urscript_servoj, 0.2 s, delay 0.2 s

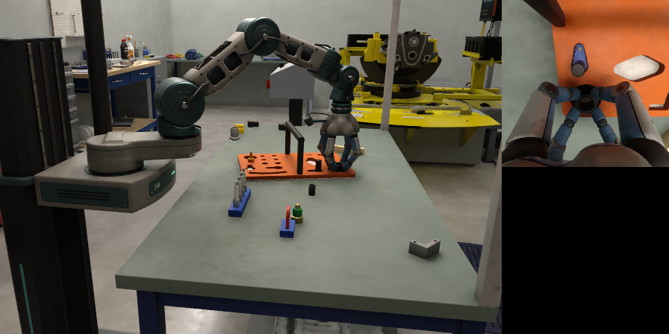R joints -22 -10 46 74 -1 59 -29, 621 322 35, 1 1 -100, 48 88 1, 33, tips 0 -25 157, 27 0 157, 0 27 157, -25 0 157. Torso joints 591. Base. Camera 613 -1022 436, -18 94 -30, 98 19 0
servoj([-0.3895, -0.1707, 0.7989, 1.2976, -0.0114, 1.0309, -0.4988])
rq_move(202)
set_thumb([0.000, -0.025, 0.157])
set_index([0.027, 0.000, 0.157])
set_middle([0.000, 0.027, 0.157])
set_ring([-0.025, 0.000, 0.157])
set_torso([0.591])
set_base([0.000, 0.000, 0.0000])

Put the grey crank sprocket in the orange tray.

servoj([-0.3899, -0.1704, 0.8002, 1.2962, -0.0116, 1.0309, -0.4986])
rq_move(213)
set_thumb([0.000, -0.026, 0.157])
set_index([0.028, 0.000, 0.157])
set_middle([0.000, 0.028, 0.157])
set_ring([-0.026, 0.000, 0.157])
set_base([0.000, 0.000, 0.0005])
